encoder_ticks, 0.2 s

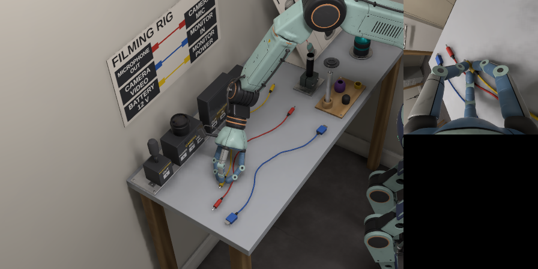R joints -12 54 87 -104 -41 -134, 548 296 16, 11 70 -71, -12 -70 -71, 10, tips 0 -12 146, 12 5 146, -13 5 146. Torso joints 280. Base. Camera 233 1287 1309, 24 -64 -73, -96 -25 -9
1909,2664,3043,869,1581,528,10,0,-12,146,12,5,146,-13,5,146,280,0,0,2048

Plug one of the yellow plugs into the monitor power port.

1909,2667,3042,871,1582,526,5,0,10,132,-17,-10,125,16,-10,125,280,0,0,2048
